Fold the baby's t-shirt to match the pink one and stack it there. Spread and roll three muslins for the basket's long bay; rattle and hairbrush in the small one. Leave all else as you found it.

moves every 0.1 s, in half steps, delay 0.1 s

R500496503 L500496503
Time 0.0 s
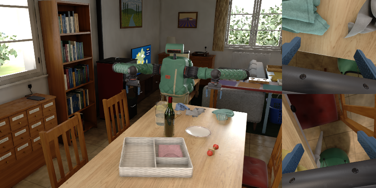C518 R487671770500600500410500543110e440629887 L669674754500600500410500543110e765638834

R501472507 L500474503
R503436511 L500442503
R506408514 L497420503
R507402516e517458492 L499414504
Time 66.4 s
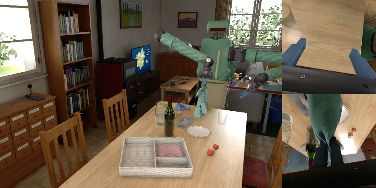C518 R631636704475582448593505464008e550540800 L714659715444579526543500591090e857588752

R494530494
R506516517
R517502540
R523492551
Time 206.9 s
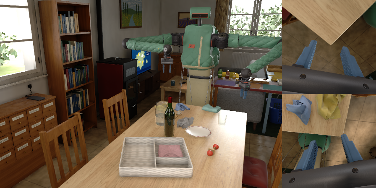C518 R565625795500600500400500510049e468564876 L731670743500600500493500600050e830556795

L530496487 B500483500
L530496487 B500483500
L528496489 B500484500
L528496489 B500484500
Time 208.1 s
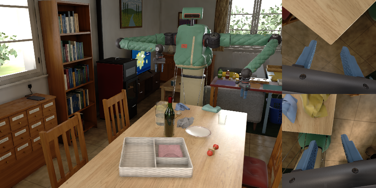C518 R548625804500600500400500510049e451564885 L732670743500600500493500600050e816550812

L518498493 B500489500
L517498494 B500490500
L517496494 B500491500
L517496494 B500491500
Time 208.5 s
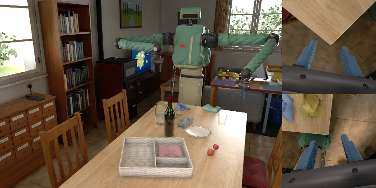C518 R544625806500600500400500510049e447564887 L731671743500600500493500600050e812549815

L513496496 B500492500
L511496497 B500493500
L510496499 B500494500
L508498500 B500495500
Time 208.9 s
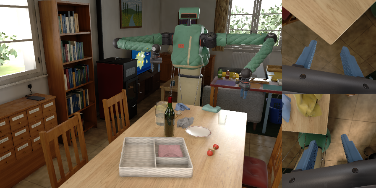C518 R541625807500600500400500510049e444564888 L731670743500600500493500600050e810548817

L507498499 B500496499
L506496500 B500496500
L503496500
L501496501 B500498500
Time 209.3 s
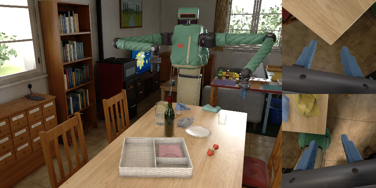C518 R539625808500600500400500510049e442564889 L731671743500600500493500600050e808548819

hold
L501496501
hold
hold
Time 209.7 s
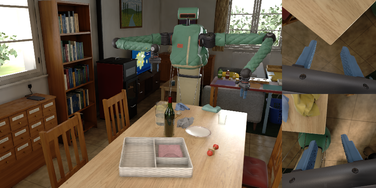C518 R538625809500600500400500510049e441564889 L731670743500600500493500600050e807548819

hold
hold
L486502523492510503500
L473508541480522506503
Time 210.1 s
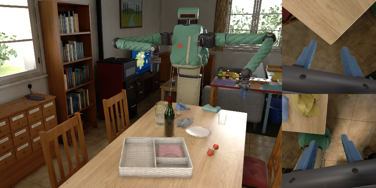C518 R538625809500600500400500510049e441564890 L731671743500600500493500600050e807548819

L467512552476528507500
L467510552477526508505
L467512552477526508500
L467512549476526507500
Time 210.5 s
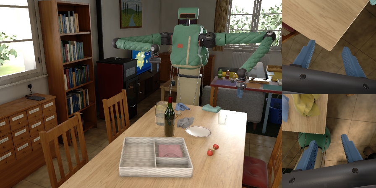C518 R538625809500600500400500510049e441564890 L725673752494599486510515598055e809544823

L466512551477526508500
L466510551479526507503
L466510551477526508500e504506510
L467510552476528507500e506510511
